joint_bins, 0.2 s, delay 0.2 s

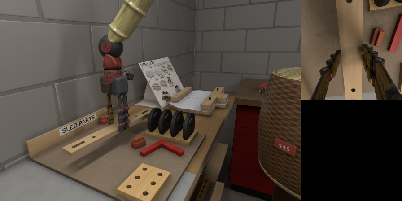R joints 32 42 30 69 0 38 -66, 602 -360 97, 0 -1 -100, -56 83 -1, 49. Torso joints 424. Base. Camera 707 321 390, -32 -90 -29, -94 34 -3

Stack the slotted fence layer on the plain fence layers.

138 113 130 141 128 129 117 77 128 128 128 128
